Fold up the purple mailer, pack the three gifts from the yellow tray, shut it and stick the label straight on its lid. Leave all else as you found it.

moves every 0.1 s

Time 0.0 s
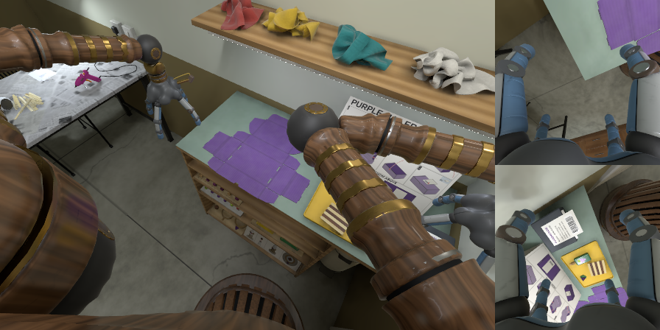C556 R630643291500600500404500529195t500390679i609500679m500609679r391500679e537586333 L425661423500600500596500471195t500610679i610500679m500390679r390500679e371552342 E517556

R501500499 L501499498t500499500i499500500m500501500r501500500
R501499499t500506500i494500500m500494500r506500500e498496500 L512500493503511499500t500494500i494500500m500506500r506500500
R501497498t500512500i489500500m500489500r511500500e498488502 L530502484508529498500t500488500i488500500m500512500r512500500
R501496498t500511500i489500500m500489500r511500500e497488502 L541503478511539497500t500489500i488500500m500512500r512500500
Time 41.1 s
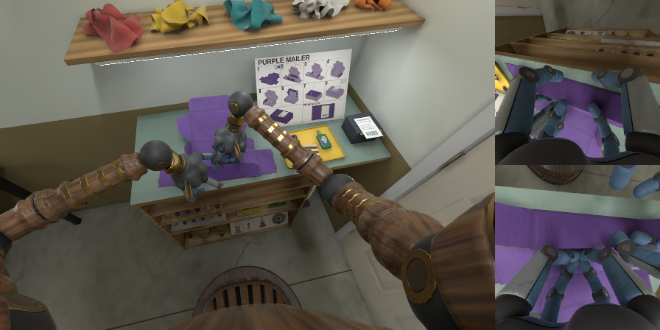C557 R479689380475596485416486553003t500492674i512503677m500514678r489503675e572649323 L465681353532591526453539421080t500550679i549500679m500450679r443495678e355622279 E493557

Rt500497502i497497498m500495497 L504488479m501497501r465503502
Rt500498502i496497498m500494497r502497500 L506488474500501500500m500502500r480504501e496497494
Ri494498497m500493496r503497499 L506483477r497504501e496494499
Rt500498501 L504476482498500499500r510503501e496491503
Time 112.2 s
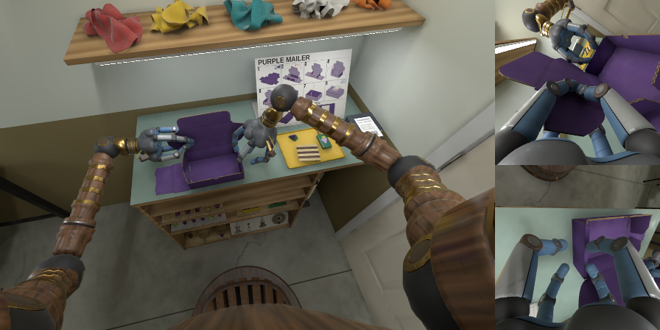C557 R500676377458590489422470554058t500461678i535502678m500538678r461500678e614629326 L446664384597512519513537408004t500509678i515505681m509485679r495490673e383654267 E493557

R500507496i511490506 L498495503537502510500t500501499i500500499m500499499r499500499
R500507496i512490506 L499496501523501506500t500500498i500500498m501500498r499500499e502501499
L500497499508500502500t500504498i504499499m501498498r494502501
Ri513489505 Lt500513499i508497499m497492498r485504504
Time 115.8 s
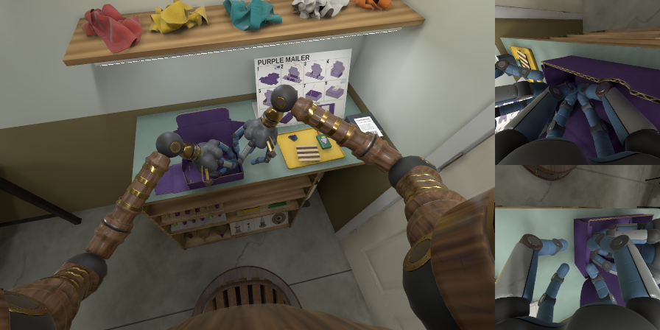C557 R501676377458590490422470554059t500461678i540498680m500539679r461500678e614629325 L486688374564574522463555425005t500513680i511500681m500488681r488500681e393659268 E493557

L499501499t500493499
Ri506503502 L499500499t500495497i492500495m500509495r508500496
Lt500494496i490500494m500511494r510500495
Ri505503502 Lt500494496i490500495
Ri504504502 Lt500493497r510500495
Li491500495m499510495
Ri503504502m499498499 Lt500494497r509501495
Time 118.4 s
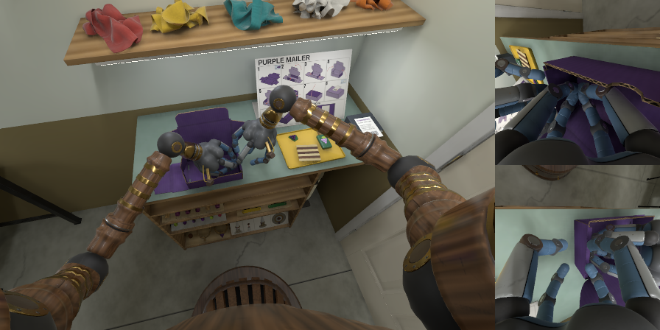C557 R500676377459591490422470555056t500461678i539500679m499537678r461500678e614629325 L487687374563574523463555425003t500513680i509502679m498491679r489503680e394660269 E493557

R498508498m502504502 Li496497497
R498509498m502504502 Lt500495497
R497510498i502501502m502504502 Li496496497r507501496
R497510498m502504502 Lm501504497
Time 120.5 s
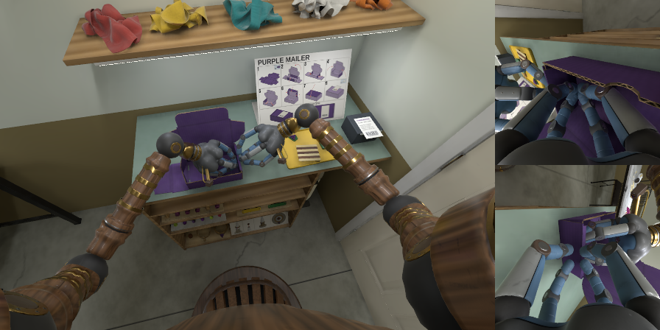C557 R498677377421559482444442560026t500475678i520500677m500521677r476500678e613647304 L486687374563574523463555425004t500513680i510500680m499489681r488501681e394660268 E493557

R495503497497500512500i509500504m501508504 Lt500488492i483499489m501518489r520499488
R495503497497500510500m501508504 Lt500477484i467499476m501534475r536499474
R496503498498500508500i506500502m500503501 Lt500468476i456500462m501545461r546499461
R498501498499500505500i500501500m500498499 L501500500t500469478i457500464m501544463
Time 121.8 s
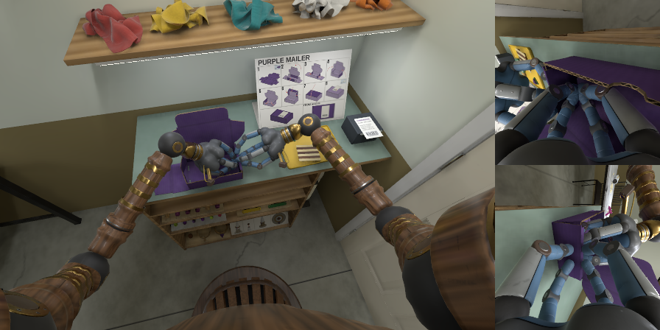C557 R497678377412545481454436562030t500476679i525500679m500525679r476500678e608653298 L487688375563574523463555425001t500512680i508501679m498492679r489503681e395660269 E493557

Rt500499501r498499502 L509502499t500484490i480497486m503520486r524499484
Lt500474482i466498473m503535473r539499470
Lt500468478i460498466m503541466r545498462
R491503495499499500500 Li460498466
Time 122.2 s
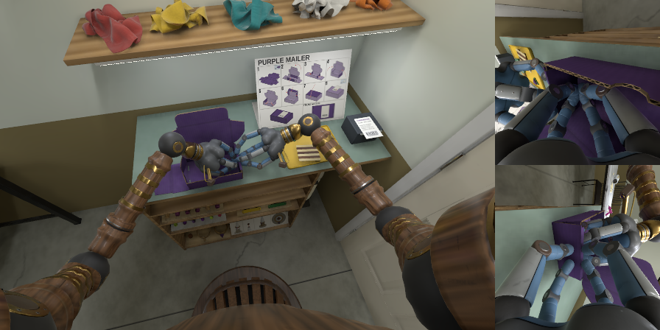C557 R497678377413545481454436562030t500476679i525500679m500525679r476501678e608653298 L488688375563574523463555425000t500512679i507502678m497493678r490504680e395660269 E493557

R491504495500499499500i499499500r497499503 Lt500468478r545497463
R491505495500499498500r497498503 L507502499
R491506495500499498500t500498501r496498503
R492506495500499498500i498498499 L506502499i459499466m503541466r545497462
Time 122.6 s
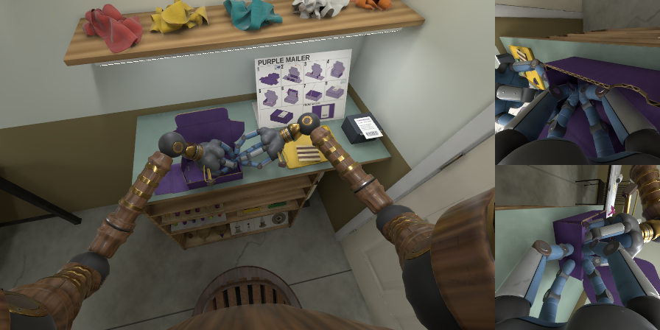C557 R497679377414547482453437562030t500475679i526501679m502526679r478501678e609652299 L488688375563574523463555425000t500512679i506501678m497493678r490503680e395660269 E493557

R492507495500499497500m498499500r494497504
R492507495t500499500i497497499r494497503 Lt500468478
Rm497498500r494498503 L506502500
R492507496500499499500
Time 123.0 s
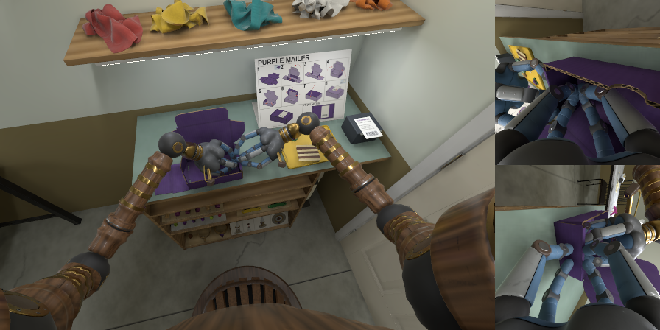C557 R497679377415549482451438562032t500475679i526502679m502526679r475498679e609652300 L488688375563574523463555425000t500511680i506501678m497492678r490503680e395660269 E493557

Ri497496500m496497500r495501502
Ri496495500
Rt500500499
Rm495497500r498503501
R493504496t500501500i496494499m495497499r499503500 L506501499
R494500496r499504500 L505499499
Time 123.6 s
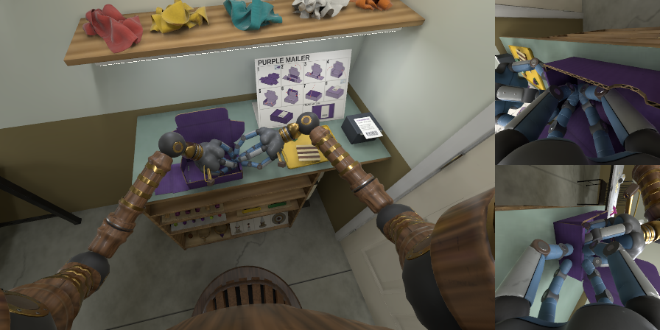C557 R497679377415549482451438561031t500475678i525501679m501525679r472497681e609652300 L488688375563574523463555425000t500511680i506501678m497492678r490503680e395660270 E493557

R495499499m496497499r501504499 L504498502500501500500
R495500502500501499500i497495500r502504499 L504498505500502500500
R495501504i498495500r503504499 L504499508500502499500t500468477
R495501505500502500500 L504499508500502499500
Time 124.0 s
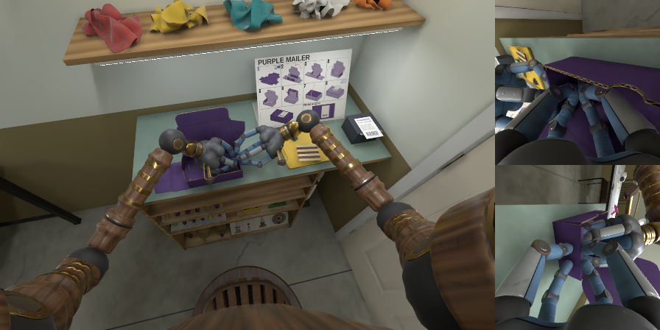C557 R497678378415550482451438562031t500474680i524499679m499524679r472500680e609651301 L488688376564574521461554425000t500512680i507501678m497492678r490503680e394658272 E493557

R498500503t500496499i505496499m497505500r496503499 L501499506
R503498501500501500500t500489499i513496499m497513500r489503498 L498499501r545497463
R505497500501500497500t500485499i518497499m498517500r485502498 L484490497t500476482i467499473m503534473r537497470
R503496501502499492500t500491500i514501500m501513500r491499500 L464477493502499500500t500502495i498500491m503501493r503497493e482495488
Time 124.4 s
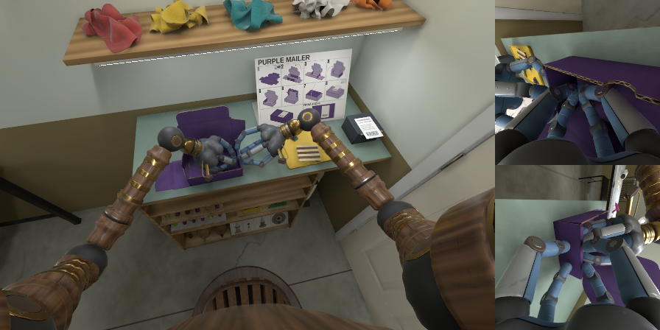C557 R498678380416551484451439562051t500464679i534496678m497534678r464503678e610650301 L485686377564574520461554426000t500511679i507500679m497492679r490503680e392657273 E493557

R500495500503499486500t500497500i506504501m503505500r497498501e511479524 L453467491503498502500t500529500i532500500m503469500r468497501e475491487
R500495499504499480500i500504501r501498501e513471531 L453462490503499504500t500537503i541500502m503464502r464497501
R501495499505500476500t500501500e510466536 L453467490500499510500t500526501i538500504m501464503r465499501
R502494500505500475500e505465540 L449477490496498518500t500514499r481500499
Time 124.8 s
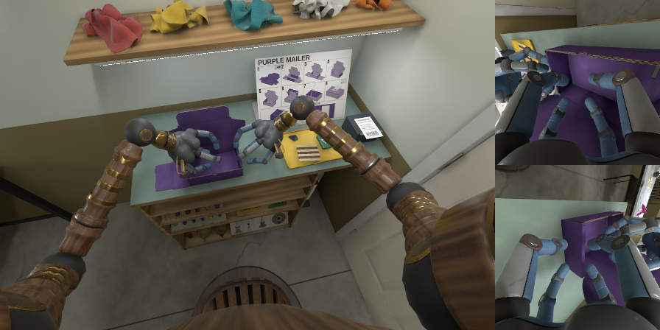C557 R499677380434573486435452559059t500461679i540500679m499539678r461500679e615639313 L465672374558578525459554427065t500544680i542500679m500460679r459500680e381652268 E493557

R502494500505500478500e499467538 L445485490494497523500
R501495500504500482500 L444489491494496525500t500504500m500496500
R500498499503500487500 L443493490495497521500
R498501498502500492500 L443499489496499513500
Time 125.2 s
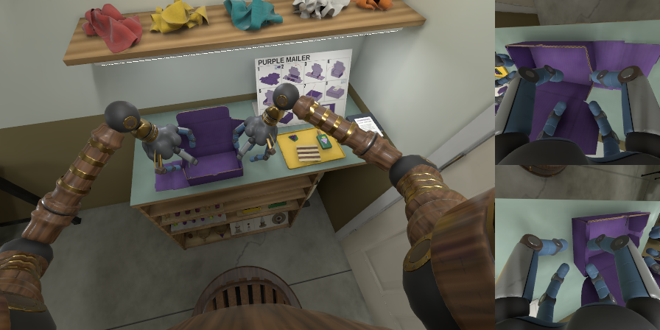C557 R501676381456590491424468556058t500461679i539500679m500539678r461500679e615627326 L440668369528594520448533421079t500549679i550500679m500451679r451500679e367639273 E493557

R497504498501500496500 L452515489498499506500
R498507498 L468534492499500503500e495505476
R499508498500500499500 L483533496
Rm501499501 L494516499
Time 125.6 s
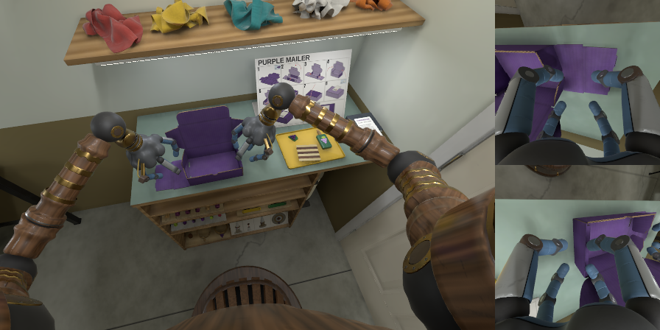C557 R500676381459591492423470556059t500461679i538500678m499540678r461500679e614626328 L424678367523596519447529420079t500549679i550500679m500450679r450500679e364639264 E493557

R499508499i501500502
hold
hold
Ri500500502
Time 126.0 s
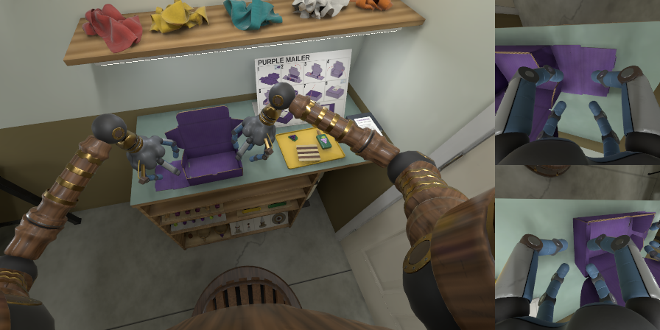C557 R500676381459591492423470556059t500461679i539500678m500539678r461500679e613626328 L424679367522596519446528420079t500549679i550500679m500450679r450500679e363639264 E493557

Rm500498501
hold
hold
hold
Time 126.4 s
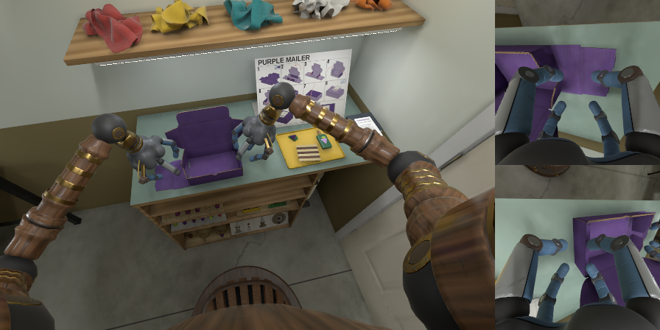C557 R500676381459591492423470556058t500461679i539500679m500539679r461500679e613626328 L424679367522596519446528420079t500549679i550500679m500450679r450500679e364639264 E493557

L508505498500499500500
L516511497500498500500
L523510499
Ri501501502 L526504503
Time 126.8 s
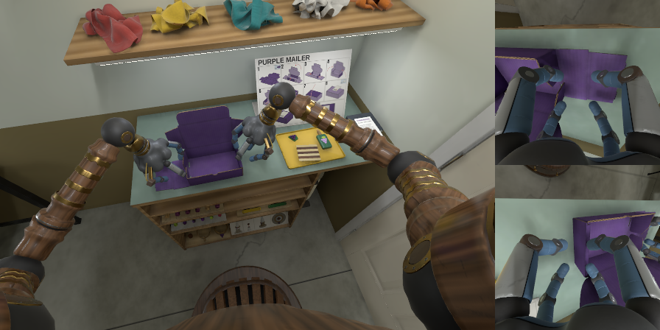C557 R500676381459591492423470556058t500461679i539500679m500539679r461500679e614626328 L430683367522596519448528419079t500549679i549501679m500450679r450500679e367642265 E493557

L528501505i500499500
L528501506
L529502506i502499500m501499500
L527502505e509501517
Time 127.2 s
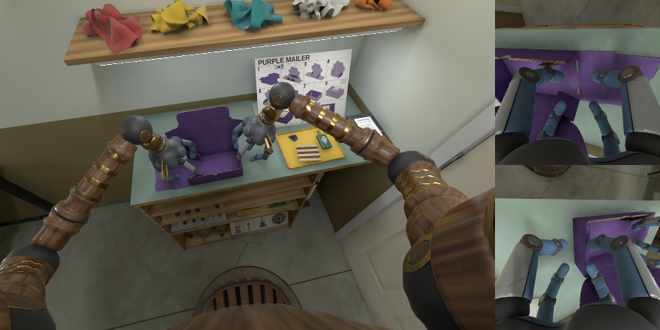C557 R500676381459591491423470556058t500461679i539500679m500539679r461500679e613626328 L442683369522596519448528419079t500549679i548500679m500451679r450500679e372644272 E493557

L516500503
Li502500501
hold
Lm500498501
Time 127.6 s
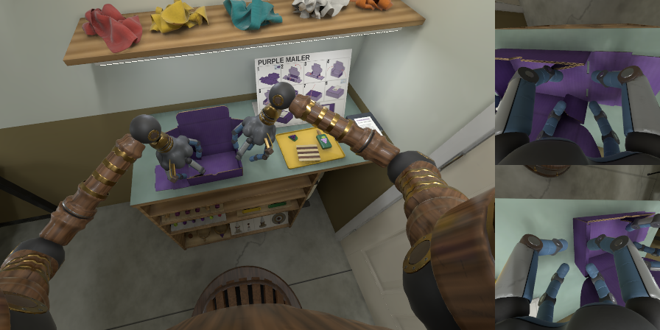C557 R500676381458591491423470556058t500461679i539500679m500539679r461500679e613626328 L446683370522596519448528419079t500549679i550499679m500451679r450500679e372643275 E493557

L500500499i501501500
Li500501500
hold
Li500501500
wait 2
Li500502500
Ri501501501 L497499499m499499500
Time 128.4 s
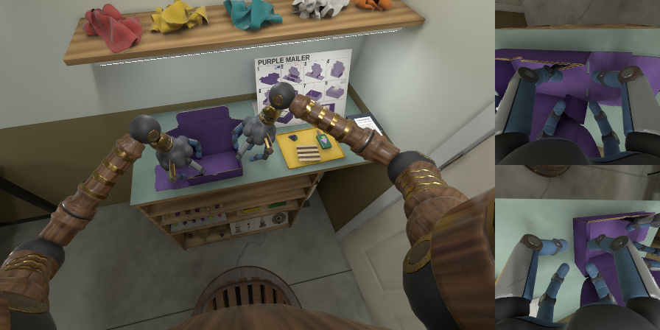C557 R500676381458591491423470556058t500461679i539500679m500539679r461500679e613626328 L446683370522596519448528419080t500549679i550499679m500450679r450500679e373644274 E493557

L485497496i499502500
L472494493
Rm499498500 L466493492i499501499
L466492491
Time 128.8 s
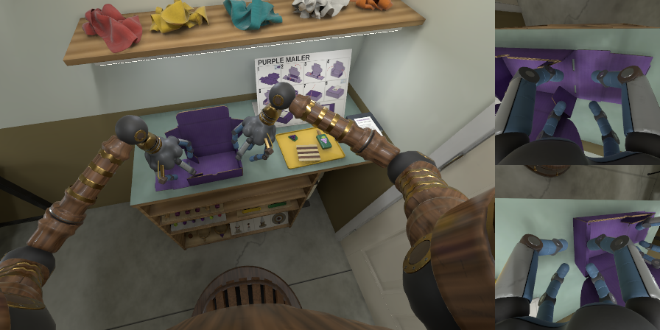C557 R500676381458591492423470556058t500461679i539500679m500539679r461500679e613626328 L436681368522596519448528419080t500549679i549501679m500450679r450500679e368643268 E493557

L467489492m500500499
Rm499498500 L469486493i501499500m500501500e485489488
L470483493e484487490
L473482493
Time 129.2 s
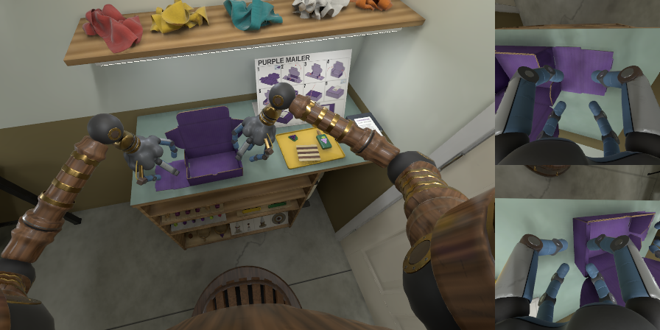C557 R500676381458591492423470556058t500461679i539500679m500539679r461500679e613627328 L422676365522596519448528419080t500549679i550500678m500450679r450500679e362639262 E493557

L483489496
hold
L500500500
hold
